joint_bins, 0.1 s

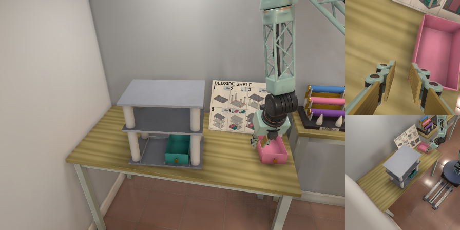R joints 42 51 143 26 -38 10, 397 -457 128, 7 -43 -90, -97 -23 3, 30. Torso joints 219. Base. Camera 554 497 876, 22 -81 -54, -97 -23 -5

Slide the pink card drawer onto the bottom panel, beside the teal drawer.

131 128 128 128 128 131 43 128 128 128 128
